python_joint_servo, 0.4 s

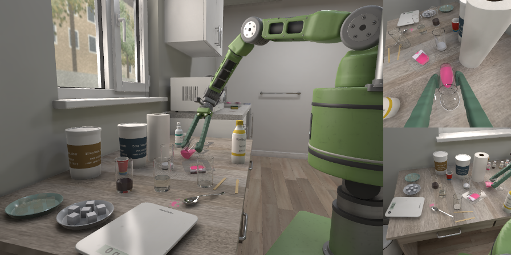R joints 10 74 67 42 59 -135, 722 70 826, -7 60 -80, 99 11 0, 58. Torso joints 94. Camera 0 940 1084, 63 -76 -14, -77 -64 1
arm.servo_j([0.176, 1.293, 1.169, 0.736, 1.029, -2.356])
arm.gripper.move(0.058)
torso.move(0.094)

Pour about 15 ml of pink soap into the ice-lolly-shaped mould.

arm.servo_j([0.227, 1.378, 1.068, 0.815, 1.163, -2.421])
arm.gripper.move(0.048)
